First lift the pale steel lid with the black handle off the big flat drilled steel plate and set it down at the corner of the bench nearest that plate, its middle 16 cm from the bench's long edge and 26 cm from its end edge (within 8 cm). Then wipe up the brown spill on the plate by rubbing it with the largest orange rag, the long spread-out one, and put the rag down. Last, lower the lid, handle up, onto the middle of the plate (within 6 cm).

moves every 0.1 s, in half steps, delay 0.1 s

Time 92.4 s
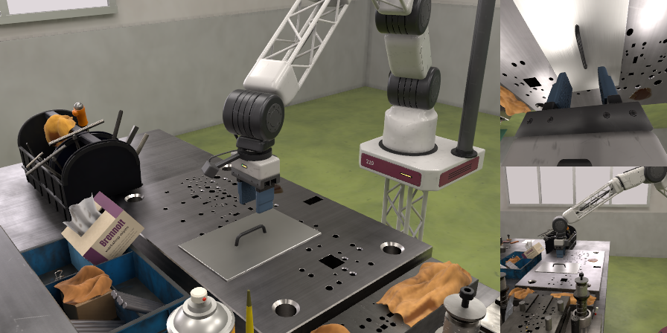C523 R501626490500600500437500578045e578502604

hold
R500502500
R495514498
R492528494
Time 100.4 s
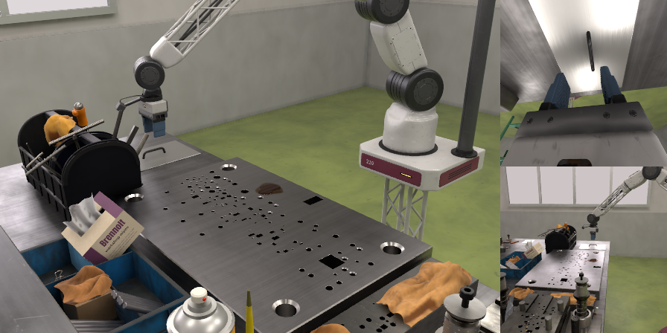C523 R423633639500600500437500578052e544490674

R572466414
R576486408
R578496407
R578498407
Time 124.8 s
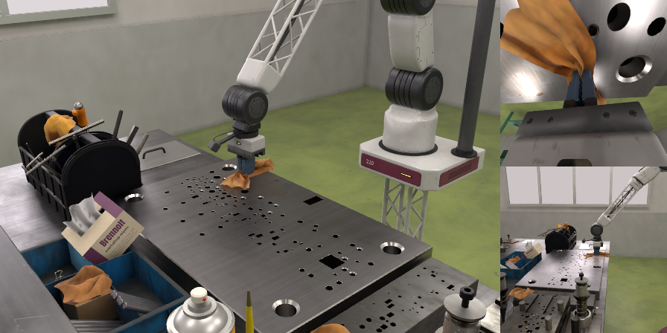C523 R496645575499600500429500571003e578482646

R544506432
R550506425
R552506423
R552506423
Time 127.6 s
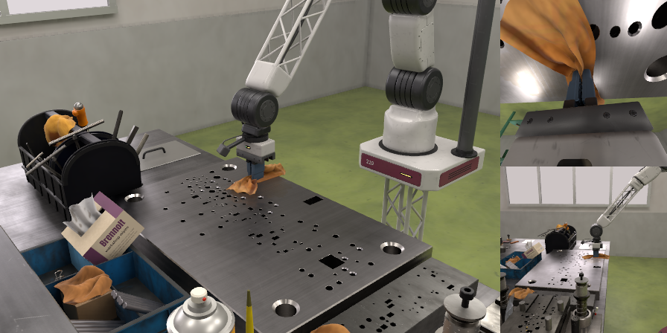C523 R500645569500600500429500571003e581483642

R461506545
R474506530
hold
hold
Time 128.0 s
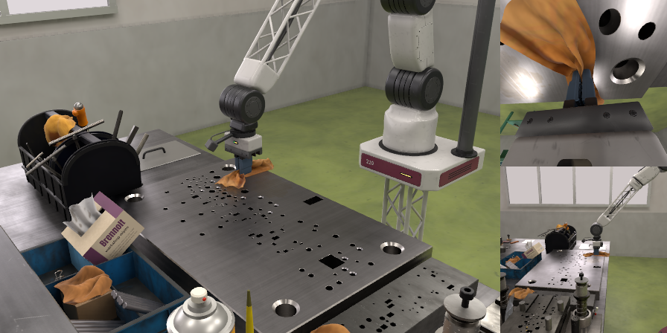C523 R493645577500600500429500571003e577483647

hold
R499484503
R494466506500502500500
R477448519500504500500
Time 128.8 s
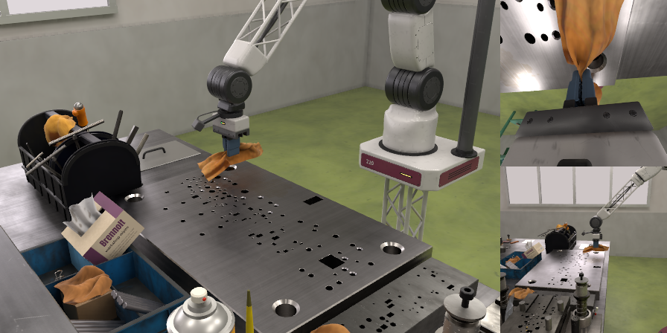C523 R481633588500600500431500573003e577479655

R419498571500504500500
R419500571500504500500
R419502571502504499500
R420516568503504501500
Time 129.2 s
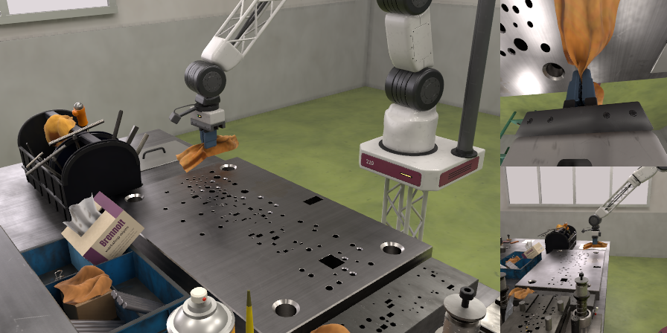C523 R466633602500600500433501574003e570481659

R427534563501504502500
R446560546500504500500
R466582529500504500500
R484584514501504502500
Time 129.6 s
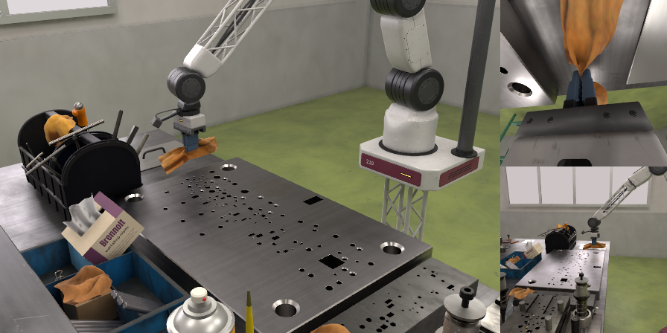C523 R451645614501600500435500576003e556489662

R495572504
R499550498500502500500
R502534499500502500500
hold
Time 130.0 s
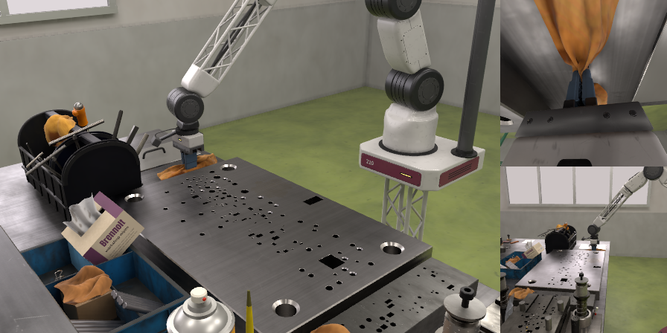C523 R451656614500600500436500577003e551494660

R502506499500502500500
hold
hold
R500500500500500500540
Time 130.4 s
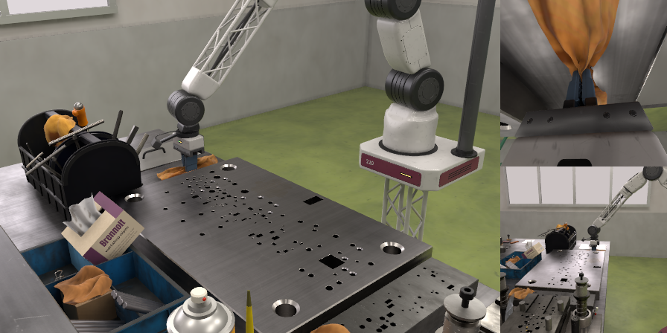C523 R451658614500600500437500578003e550495659

R500500500500500500540
R500500500500500500540
R500500500500500500537
hold
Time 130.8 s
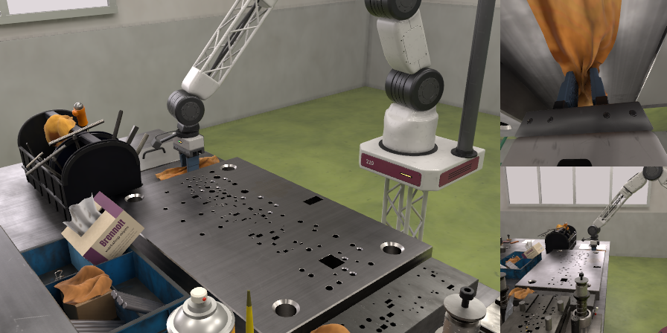C523 R451658614500600500437500578030e550495659

hold
R500496500
R500478500
R501452502
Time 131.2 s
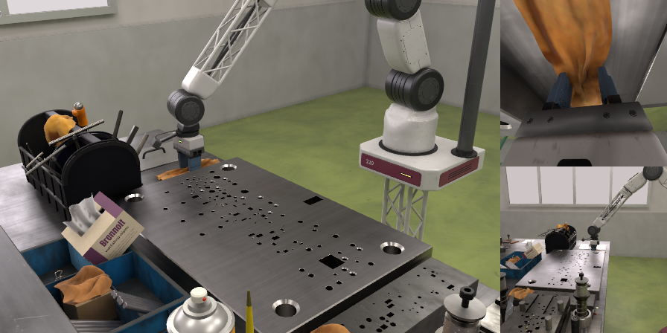C523 R451657614500600500437500578045e550495659

R496426506
R487410513
R466416531
R446432552
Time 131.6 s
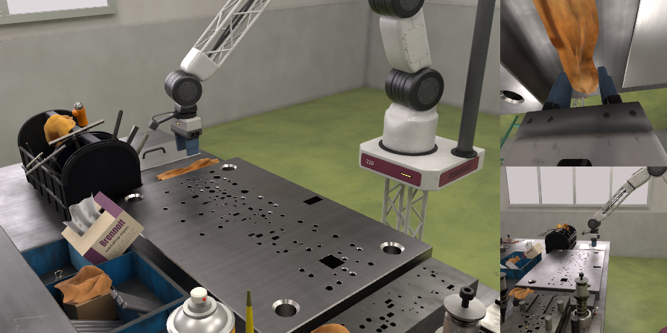C523 R449641616500600500437500578045e556488663

R434464572
R426488579
R421504583
R424512579
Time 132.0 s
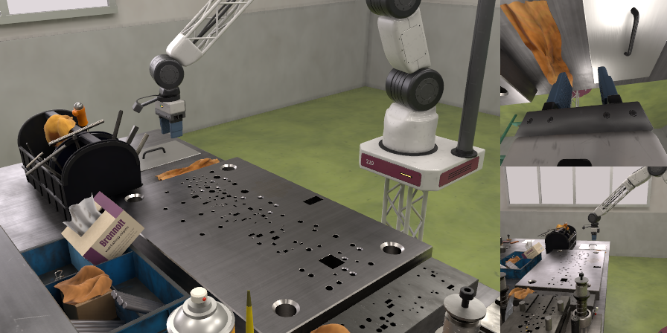C523 R434634632500600500437500578045e553488670

R437520568
R449524556
R467524539
R480518522
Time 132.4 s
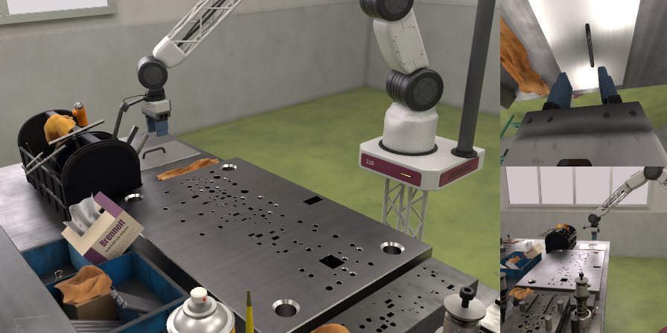C523 R421639646500600500437500578045e542494676

R491510511
hold
hold
hold
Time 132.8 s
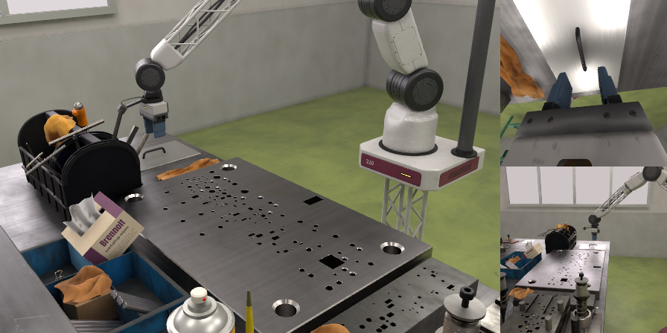C523 R420640648500600500437500578045e541495677

hold
hold
hold
hold
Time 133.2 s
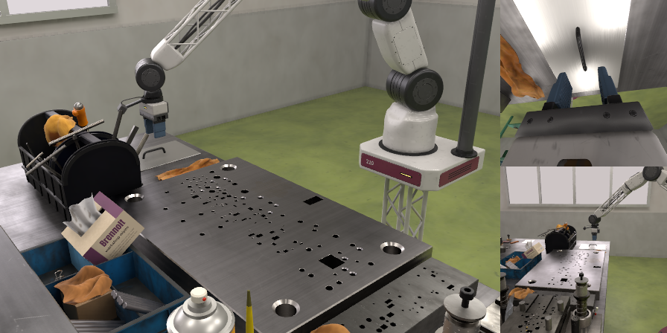C523 R420640647500600500437500578045e541495677

R501500497
hold
hold
hold
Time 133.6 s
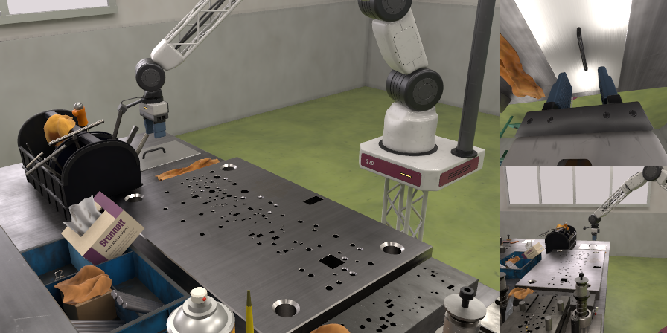C523 R420640647500600500437500578045e541495677

R495512498
R490528495
R489546493
R489552493
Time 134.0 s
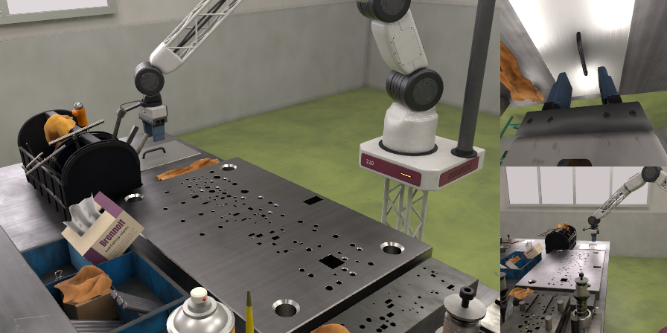C523 R419644646500600500437500578045e539497676

R492552496
R496544499
R498532501
R500522500
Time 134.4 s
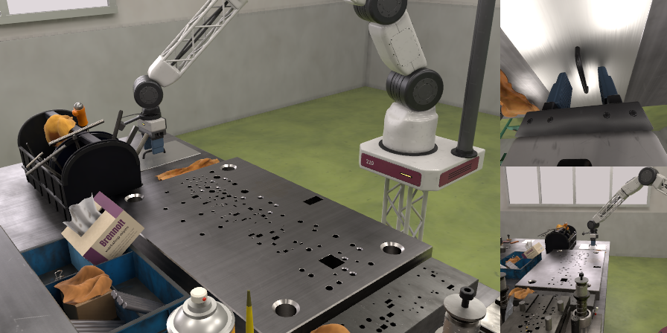C523 R418655646500600500437500578045e533503674

hold
hold
R500500500
hold
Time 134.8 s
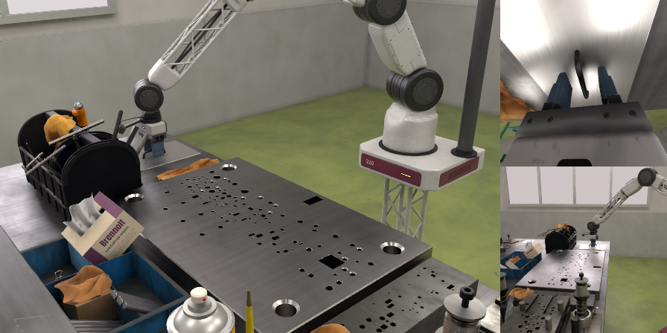C523 R418656646500600500437500578045e533504674

R500500500
hold
hold
R498498501
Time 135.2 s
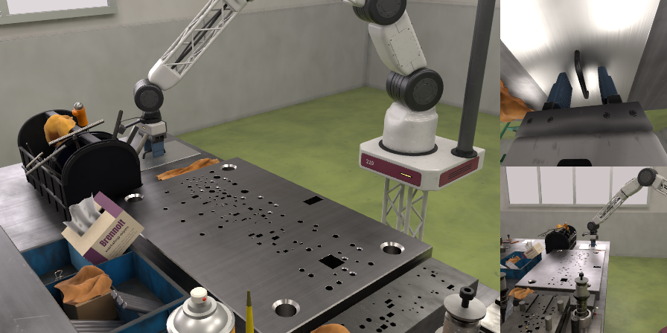C523 R418656646500600500437500578045e533504674

hold
hold
hold
R500500500500500500460
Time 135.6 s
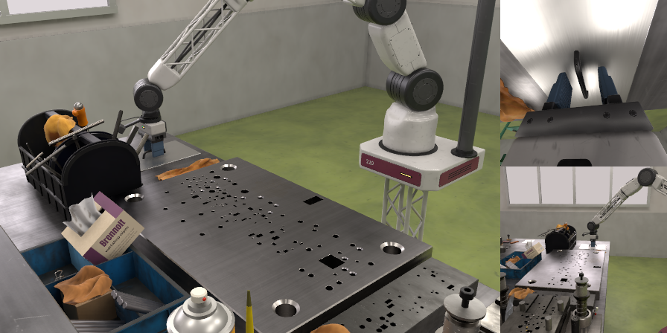C523 R417656646500600500437500578045e533504674

R500500500500500500460
R501500502500500500460
hold
R500500500500500500460
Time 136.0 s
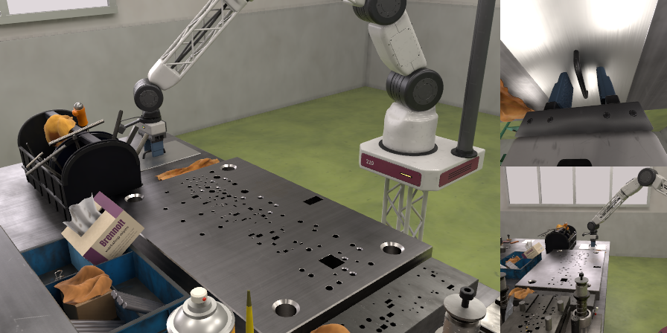C523 R417656646500600500437500578027e533504675

hold
hold
hold
R500492500
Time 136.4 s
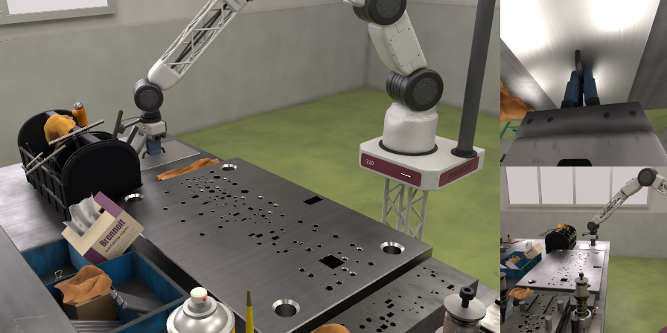C523 R417656646500600500437500578007e533504674

R500478500
R501456497
R504438494
R513424483
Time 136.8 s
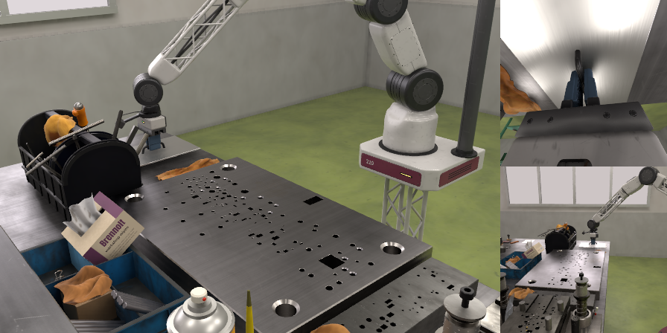C523 R418650646500600500437500578007e535502675

R528418465
R543428447
R557452432
R565476420
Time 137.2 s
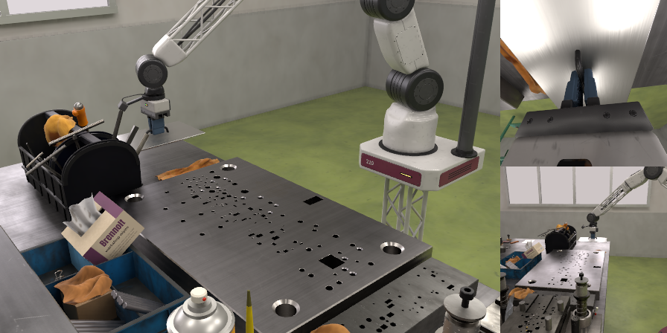C523 R426634635500600500437500578007e547491672

R568490415
R568498415
R568498415
R570500416
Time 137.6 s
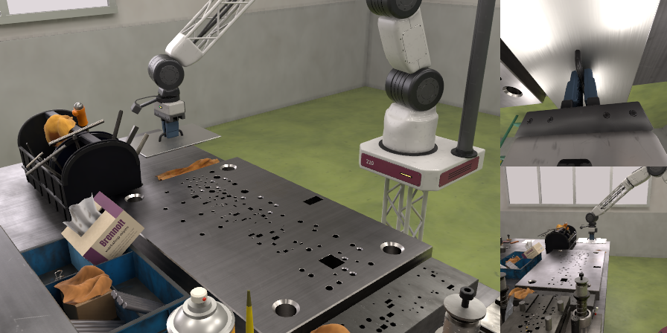C523 R439632619500600500437499578007e554488667

R570500416
R568496415
R568498415
R568500415
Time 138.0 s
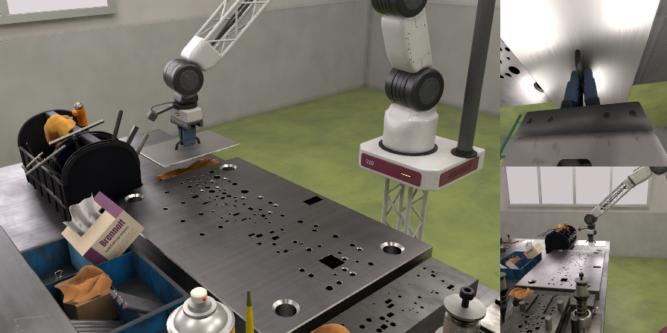C523 R454632601500600501437499578007e561486659

R568500415
R569498417
R569498417
R568500415
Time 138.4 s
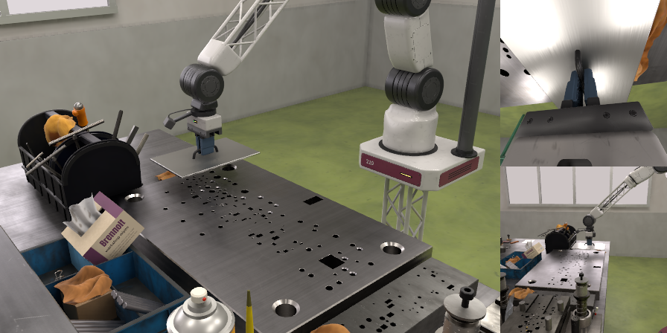C523 R469632583500600500437499578007e569484652

R565500412
R560500411
R557500408
R551500404
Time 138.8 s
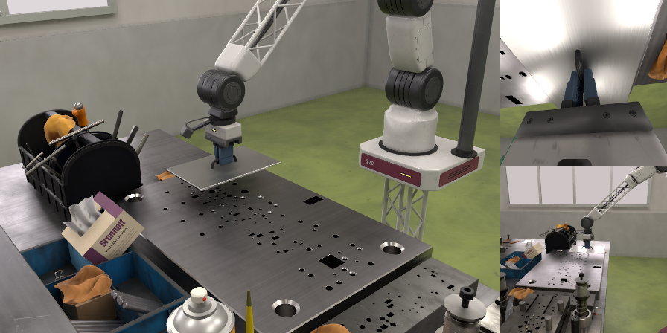C523 R482633564500600501437499578007e574484644

R544500400
R537500398
R532502396
R525500394
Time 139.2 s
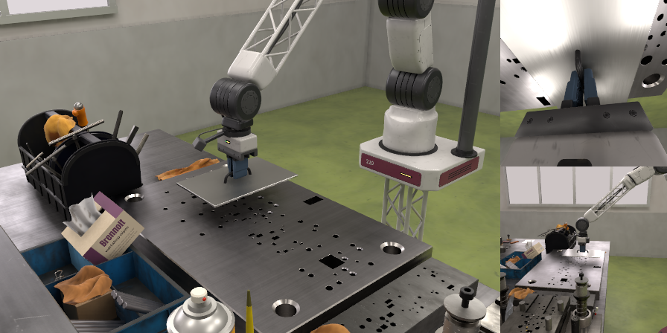C523 R491633542500600501437499578007e577488633

R522500393
R520506398
R518514405
R514526423
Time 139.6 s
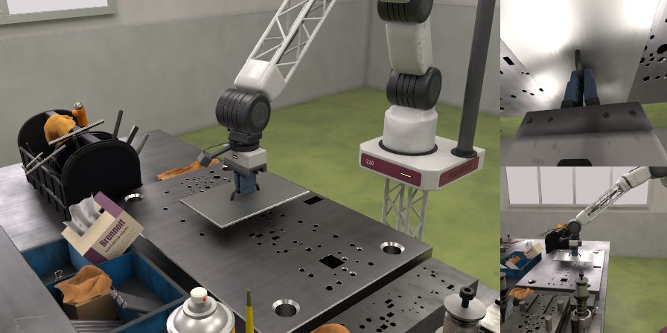C523 R496634520500600501437499578007e577494621

R510538450
R504542475
R501528489
R499516498
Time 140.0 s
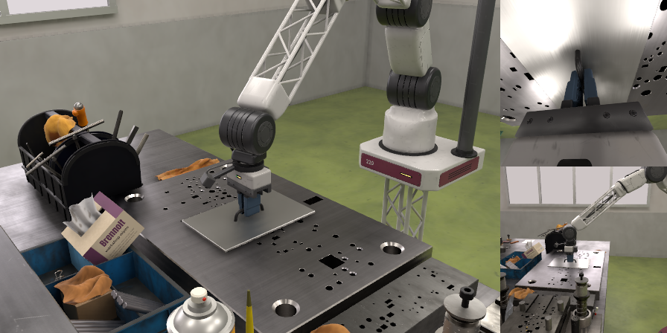C523 R498642510500600500437500578007e575502611

hold
hold
R500498500
hold
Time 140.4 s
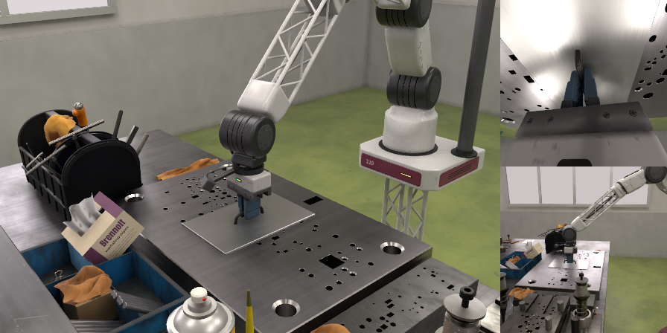C523 R497642510500600500437500578007e575502611

hold
hold
R500500500500500500538
hold
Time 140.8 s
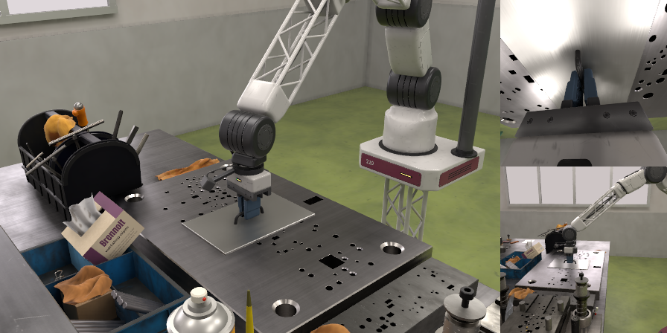C523 R497642510500600500437500578007e575502611

hold
hold
hold
hold
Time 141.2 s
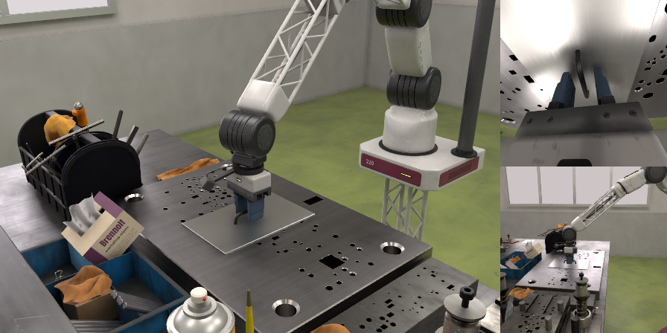C523 R497642510500600500437500578041e575502611

hold
hold
R500492500
R501474502
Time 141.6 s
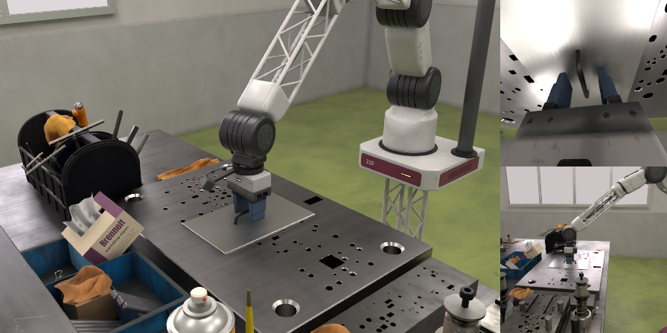C523 R497642510500600500437500578045e575502611

R501450502
R500424500
R500408500
R500402500
